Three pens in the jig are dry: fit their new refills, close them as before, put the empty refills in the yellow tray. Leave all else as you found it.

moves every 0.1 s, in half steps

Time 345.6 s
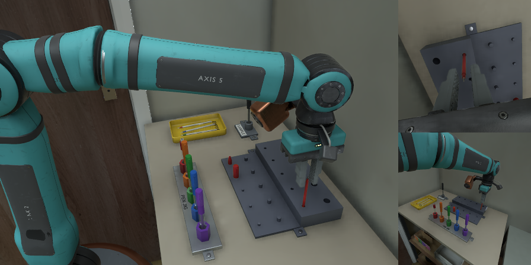C534 R548620376500600500402500480018

R498498501
hold
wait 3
R498482501
R498462501
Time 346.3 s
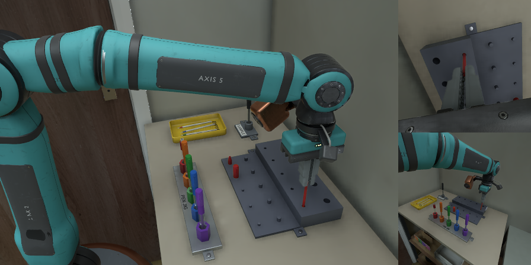C534 R548620376500600500402500480005

R498426501
R496392501
R489366505
R478354513
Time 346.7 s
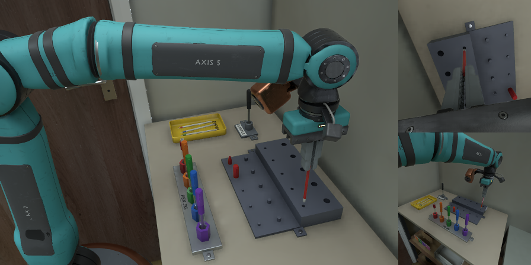C534 R548606377500600500402500480005

R457358526
R433370540
R407394556
R388422570
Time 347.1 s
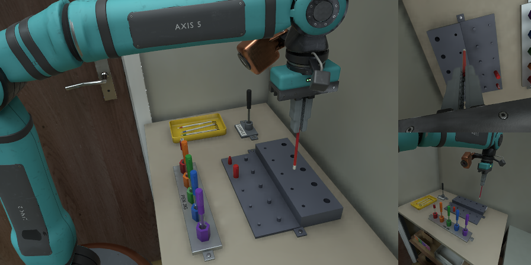C534 R540586382500600500402500480005

R375452579
R367474582
R364490585
R364496585
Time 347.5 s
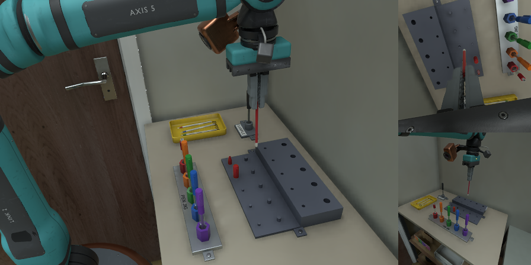C534 R521580394500600500402500480005

R364498585
R364500585
R364502585
R364510585
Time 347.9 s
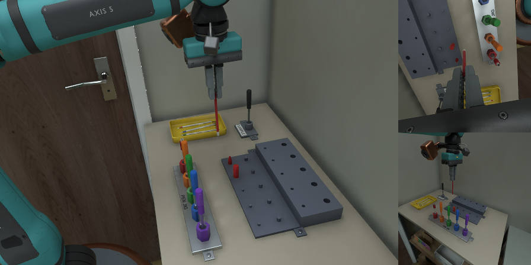C534 R503580406500600500402500480005

R370524580
R385540572
R417550552
R450550530
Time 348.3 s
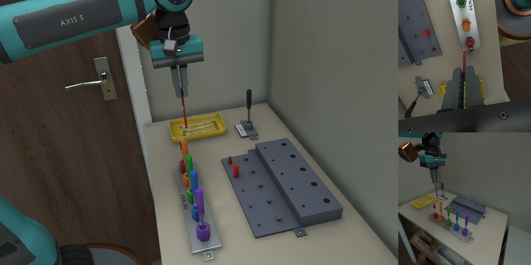C534 R484584418501600499402500480005

R478536513
hold
hold
hold
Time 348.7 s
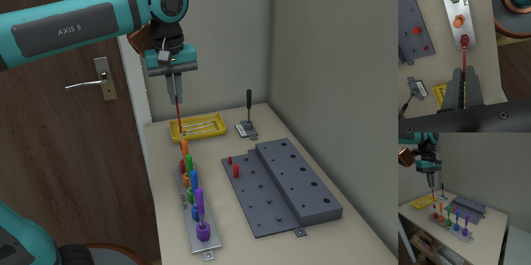C534 R480589421500600500402500480005

hold
R497502500
R497506500
R497508500
R499510498
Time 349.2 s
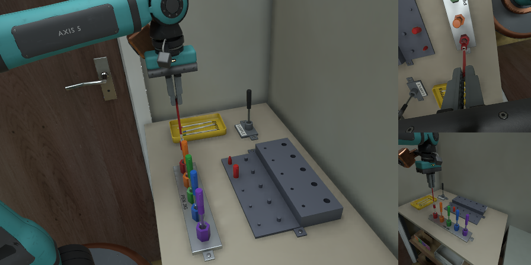C534 R479590421500600500402500480005

R499510498
R499512498
hold
hold
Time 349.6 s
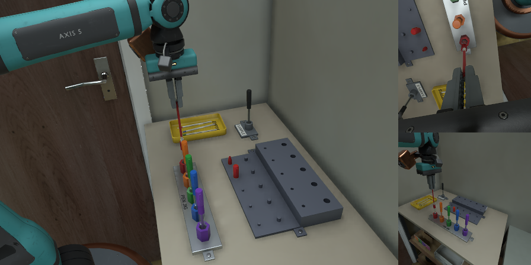C534 R480592421500600500402500480005

hold
hold
R498510501
R498524501
R498548501
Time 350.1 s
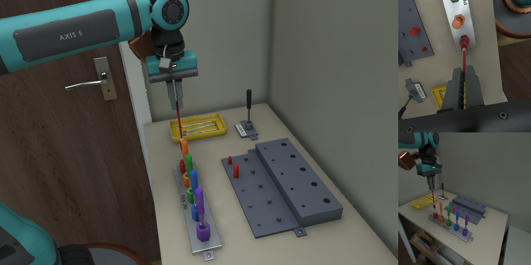C534 R480594421500600500402500480005

R497566500
R499580498
R499584498
R499578498
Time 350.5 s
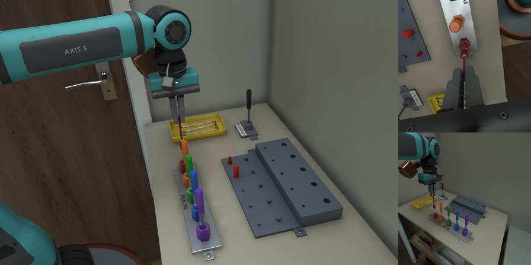C534 R480605421500600500402500480005

R497568500
R497552500
R497538500500500500517
hold
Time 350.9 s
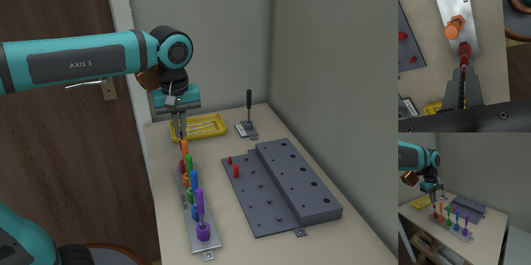C534 R480614421500600500402500480011

hold
hold
hold
hold
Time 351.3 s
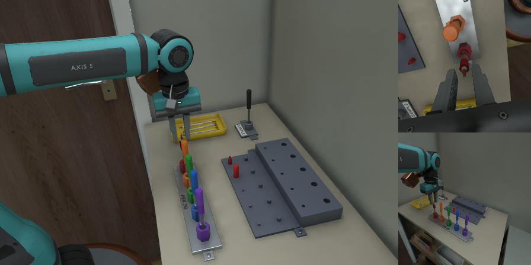C534 R480616421500600500402500480022

hold
R499488498
R500474500
R503452500
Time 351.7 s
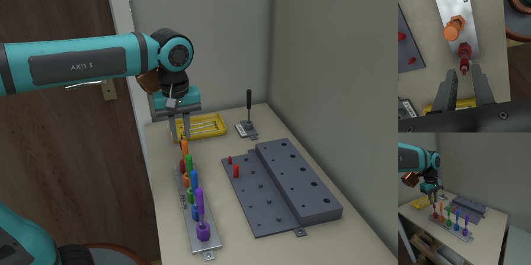C534 R480615421500600500402500480022

R510436503
R540440508
R572456515
R603484520
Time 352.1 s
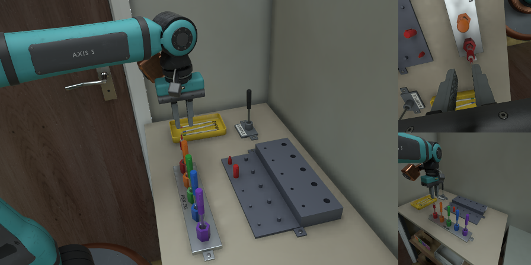C534 R484606422500600500402500480022

R618508524
R617538522
R606566521
R585594516
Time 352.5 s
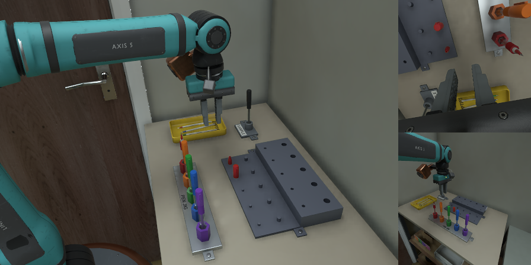C534 R502610425499600500402499480022

R563612512
R539620507
R520616503
R507592500
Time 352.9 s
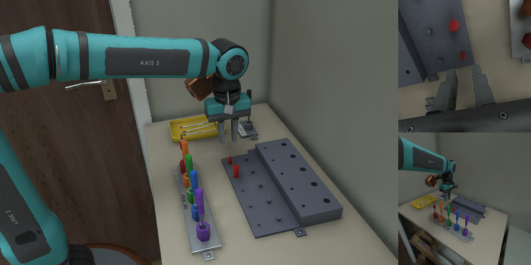C534 R511628427499600500402499480022

R502566499
R500536500
hold
R497504500
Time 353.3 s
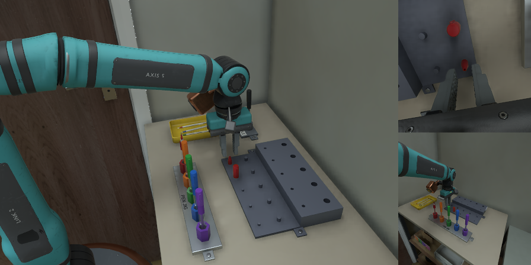C534 R511637427500600500402500480022

hold
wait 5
R500498497
hold
hold
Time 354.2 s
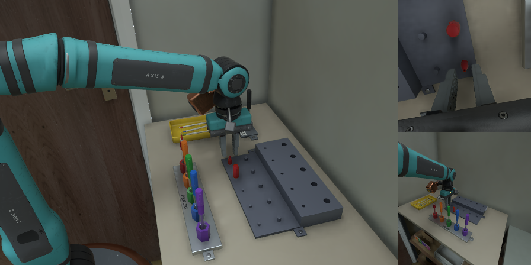C534 R511637427500600500402500480022

hold
hold
R497506500
R497514500
R497526500
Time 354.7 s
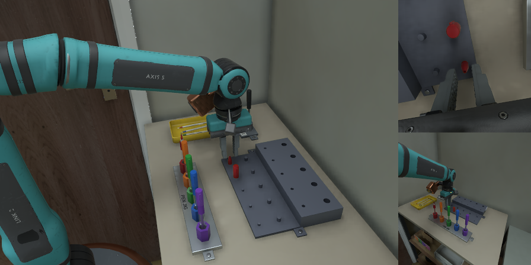C534 R511638427500600500402500480022

R499532498
R499534498
R499530498
R497520500
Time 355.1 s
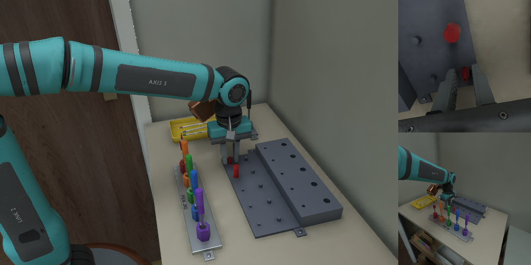C534 R511643427500600500402500480022

hold
R497502500
R499498498500500500487
hold
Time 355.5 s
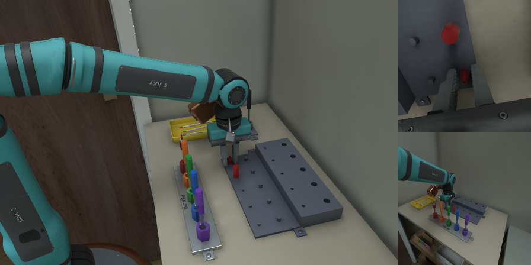C534 R511644427500600500402500480011

R499498498
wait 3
R498486501
R498468501
R497434500
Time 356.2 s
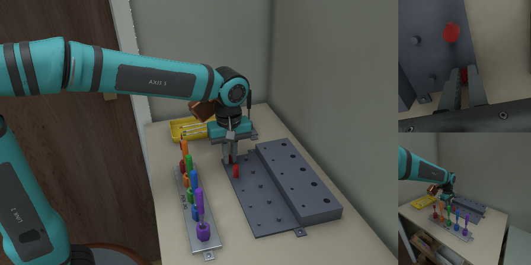C534 R511642427500600500402500480011

R496404498
R493378497
R488364496500496500500
R477358495500492500500
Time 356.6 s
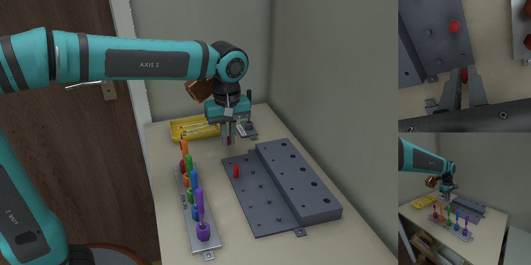C534 R510624427500600500402500479011

R461362491500486500500
R435376485500478500500
R412398479500470500500
R389432476500462500500
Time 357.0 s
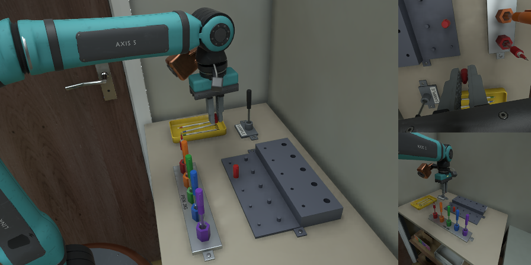C534 R501606425500600500405500468011

R375464473500458500500
R381496474500458500500
R398518477500464500500
R431532486500476500500
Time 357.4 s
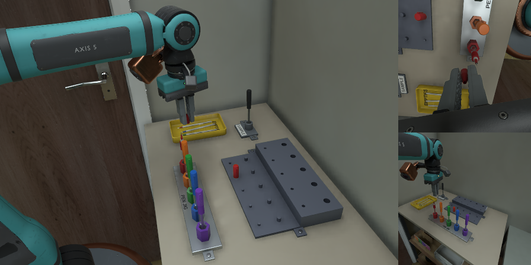C534 R483605421501600500414501448011

R460536492
R482526496
hold
hold
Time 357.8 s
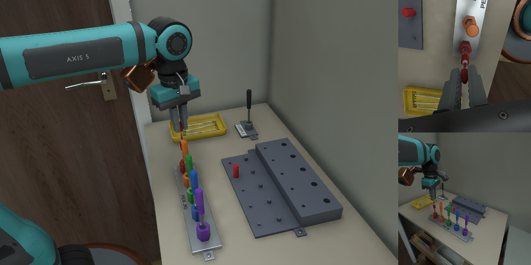C534 R480609420500600500416500445011

R497500500
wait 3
R497512500500498500500
R497524500
R497534500
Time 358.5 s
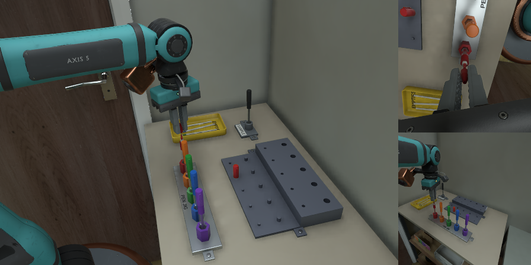C534 R480610420500600500417500445011

R497532500500500500500
R497528500
R500522500
R500514500
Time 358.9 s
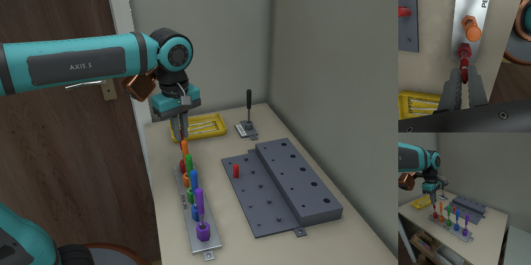C534 R480615420500600500417500445011

hold
hold
R497502500500528500500
R497502500500560500500
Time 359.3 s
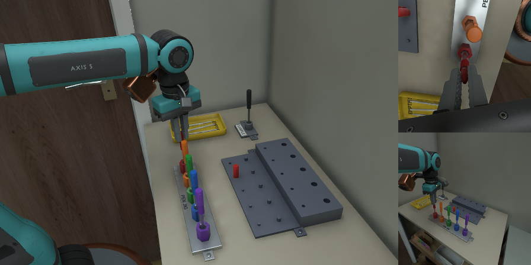C534 R480616420500600500416500445011

R497502500500600500500
R497502500500626500500
R497502500500644500500
R497502500500652500500
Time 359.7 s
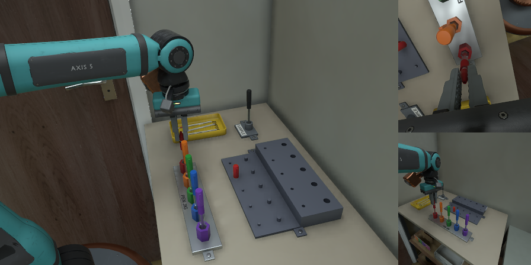C534 R480616420500600500400500502011

R499502498500656500500
R499502498499656498500
R499502498499656498500
R497502500499654498500
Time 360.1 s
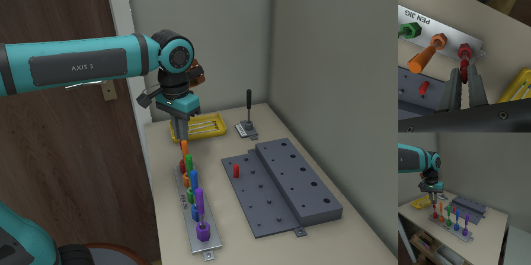C534 R480616420499600500426500568011

R497502500499654498500
R497502500499654498500
R497502500499656498500
R499502498499656498500
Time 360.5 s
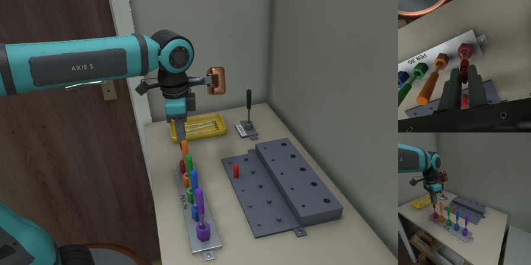C534 R480616420500600500509500600011

R499502498499656498500
R499502498500656500500
R497502500500656500500
R497502500500656500500
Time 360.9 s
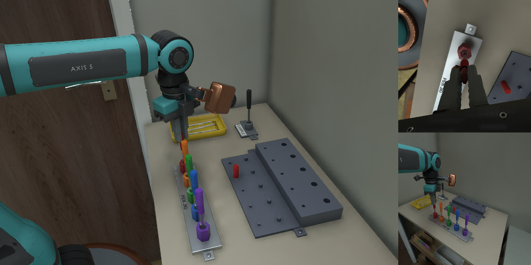C534 R480616420500600500573500568011

R497502500498654501500
R499502498498654501500
R499502498498654501500
R499502498498652501500
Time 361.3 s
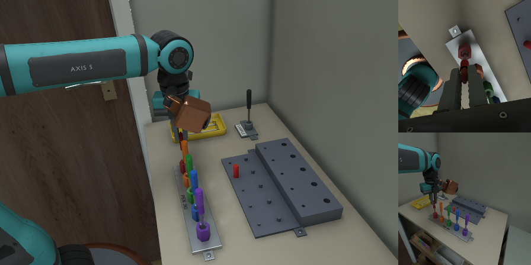C534 R480616420500600501598500482011

R497502500498630501500
R497502500498600501508
R497502500500562500500
R497502500500532500500
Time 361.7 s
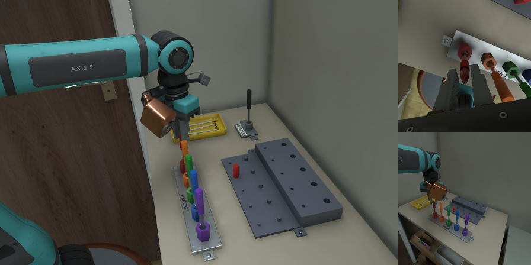C534 R480617420500600500571500429019

hold
hold
hold
hold
R499498498500472500500
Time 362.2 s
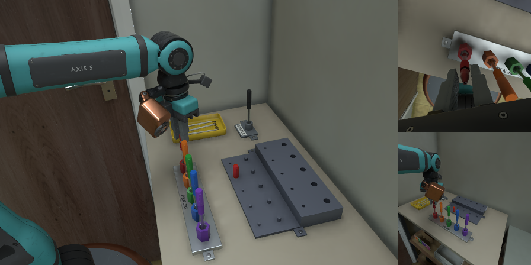C534 R480617420500600500567500425019

R499498498500440500500
R499498498500400500500
R497498500500374500500
R497498500500356500500
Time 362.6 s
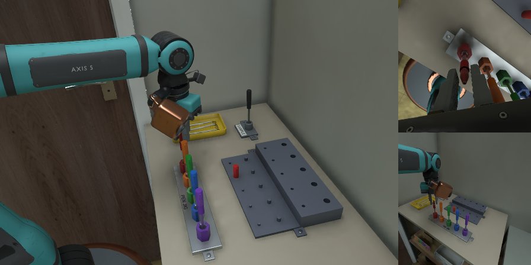C534 R480617420500600500587500450019

R497496500500348500500
R497496500500346500500
R499498498502346499500
R499498498502346499500
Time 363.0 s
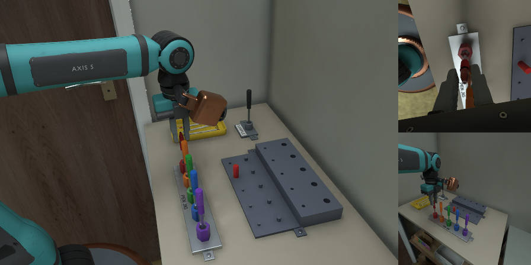C534 R479617420499600500593501538019

R499498498502344499500
R497498500502344499500
R497498500502344499500
R497498500502346499500
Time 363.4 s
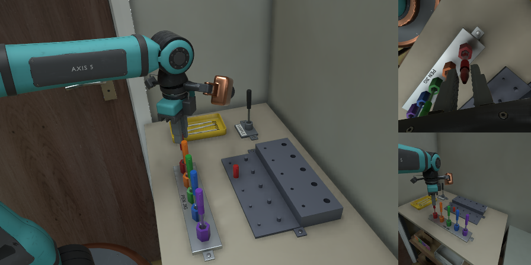C534 R479617420499600500534500594019

R499498498502346499500
R500498500500346500500
R500498500500346500500
R498498501500344500500
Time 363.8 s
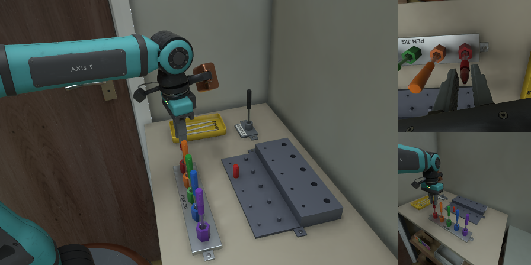C534 R480617420500600500463500593019

R497498500500344500500
R497498500500344500500
R499498498500346500500
R499498498501346502500
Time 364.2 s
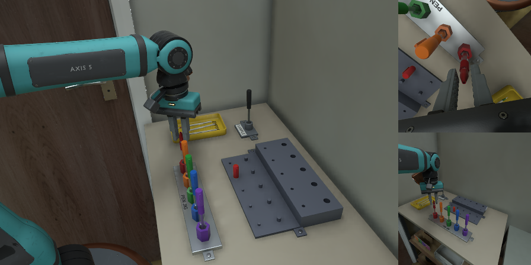C534 R479617420501600499403501525019

R499498498501346502500
R497496500501346502500
R498496501500346500500
R498496501500346500500
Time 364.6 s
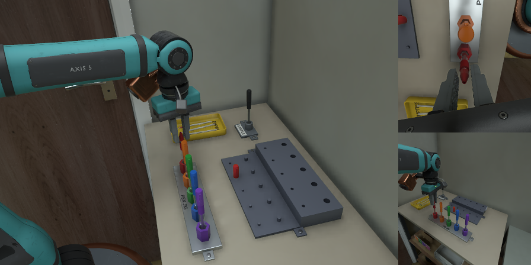C534 R479616420500600500411500455019

R499498498500344500500
R499498498500344500500
R497498500500348500500
R497498500499372498500
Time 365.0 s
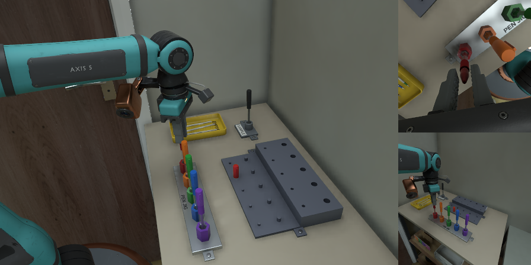C534 R480616420500600501483501401019

R497498500499400498500
R499498498499440498500
hold
hold
